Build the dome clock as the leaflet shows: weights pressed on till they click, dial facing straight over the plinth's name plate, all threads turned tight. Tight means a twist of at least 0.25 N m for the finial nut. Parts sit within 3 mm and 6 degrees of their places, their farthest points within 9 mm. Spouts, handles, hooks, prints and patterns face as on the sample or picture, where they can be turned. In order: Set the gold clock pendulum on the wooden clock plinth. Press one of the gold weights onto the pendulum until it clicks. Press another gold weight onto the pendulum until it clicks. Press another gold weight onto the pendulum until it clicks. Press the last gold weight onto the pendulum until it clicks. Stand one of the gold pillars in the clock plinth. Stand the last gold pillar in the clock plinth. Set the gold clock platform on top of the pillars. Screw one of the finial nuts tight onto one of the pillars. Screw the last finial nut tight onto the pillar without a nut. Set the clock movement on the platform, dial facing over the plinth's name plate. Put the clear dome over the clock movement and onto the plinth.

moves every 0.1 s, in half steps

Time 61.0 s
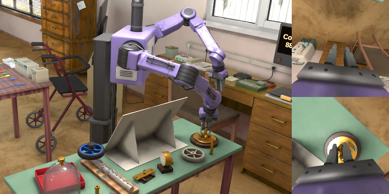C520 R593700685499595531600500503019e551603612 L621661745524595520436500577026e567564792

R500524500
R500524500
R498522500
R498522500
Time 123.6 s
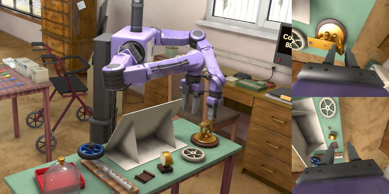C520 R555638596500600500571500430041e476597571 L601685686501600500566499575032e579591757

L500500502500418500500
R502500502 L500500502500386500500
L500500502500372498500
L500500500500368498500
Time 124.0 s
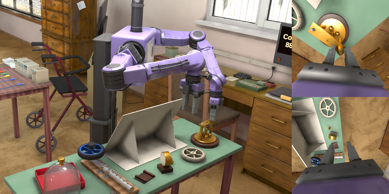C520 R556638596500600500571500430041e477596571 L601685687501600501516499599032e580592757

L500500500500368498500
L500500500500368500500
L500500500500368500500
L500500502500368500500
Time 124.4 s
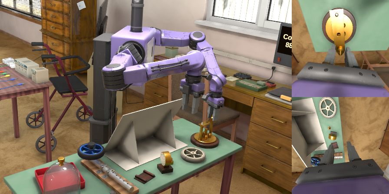C520 R556638596500600500571500430041e477596571 L602685686500600502442499582032e580593758

R498498500 L500500500500368498500
L500500500500368498500
L500498498500368498500
R500500500 L498500500500368498500
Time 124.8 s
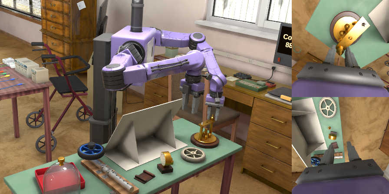C520 R555638596500600500571500430041e476597571 L602685686500600502402499518032e580595759

L498500500500368498500
L498500500500368498500e499520514
L500500500500368498500
L500500500500368498500
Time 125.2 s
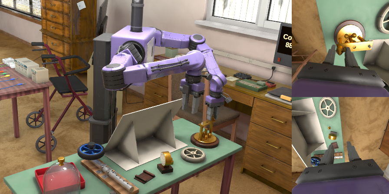C520 R555638596500600500571500430041e476596571 L601685686499600501417500444032e580598760

L500500500500368498500
L500500500500368498500
L500500500498368498500
L500500500498366500500
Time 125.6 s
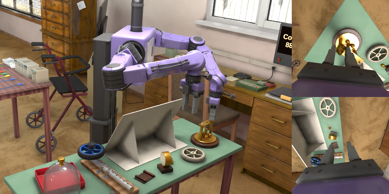C520 R555638596500600500571500430041e476596571 L601685686500600501480501402032e580601762

L500500502500368500500
L500500500500368500500
L500500500500368498500
L500500500500368498500
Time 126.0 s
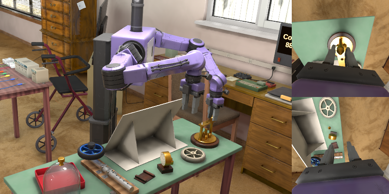C520 R555638596500600500571500430041e476596571 L601685686500600500554500416032e579604763

L500500500500368500500
L500500502500368500500
L500500500500366500500
L500500500500366498500
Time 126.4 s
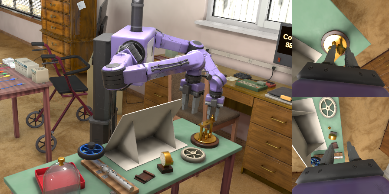C520 R555638596500600500571500430041e476596571 L601685686500600500598500478032e579608764

L500500500500374498500
L500500500500412500500
L500500502500452500500
hold
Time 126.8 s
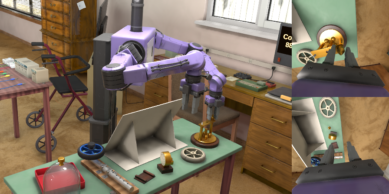C520 R555638596500600500571500430041e476596571 L601685686500600500594499535032e578611765

L500500500500496500481
hold
hold
hold
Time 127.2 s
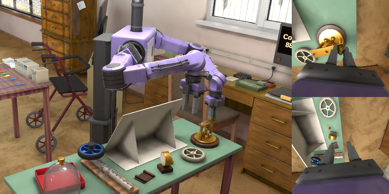C520 R556638596500600500571500430041e476596571 L602685686501600500593499537022e578611765

hold
hold
L498500500500544500500
L498500500500586502500
L498500500500620502500
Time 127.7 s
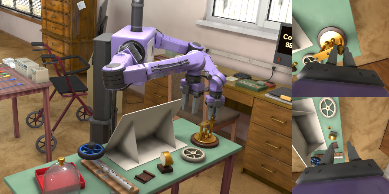C520 R555638596500600500571500430041e476596571 L602685686501600500600499508022e578610765

L498500500500628502500
L498500500500630502500
L498500500502632502500
L498500500502632502500
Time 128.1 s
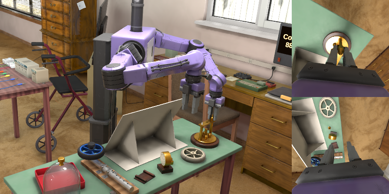C520 R555638596500600500571500430041e476596571 L602685686501600500578499437022e579606764

L498500500502632502500
L498500500502632502500
L498500500502632502500
L498500500502632502500
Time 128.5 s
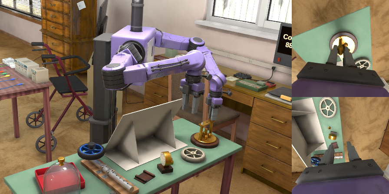C520 R555638596500600500571500430041e476596571 L602685687500600499511499401022e579602763

L498498500502632502500
L498498500502632502500
L498498500502632500500
L498498498502632500500
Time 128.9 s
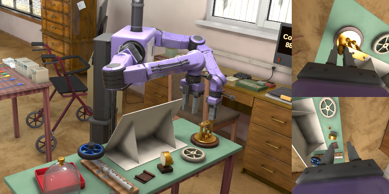C520 R556638596500600500571500430041e476596571 L602685687499600500439499421022e580599762

L498498498502632500500
L498498498502632500500
L498498498502632500500
L498498498502632500500
